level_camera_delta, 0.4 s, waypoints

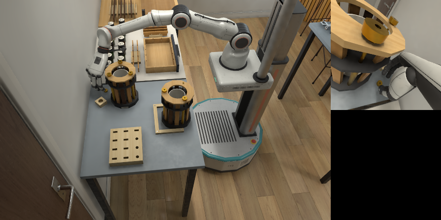R -358 1071 1076, 0 100 -1, -43 -1 -90, 38, tips 22 37 176, 34 96 178, 9 96 178, -14 57 94, -30 56 84. Base. Camera 1950, 0 77 64, 100 0 0

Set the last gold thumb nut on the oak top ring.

R500536502499500501499t500500500i500500500m500500500r500500499l500500500 B500500500
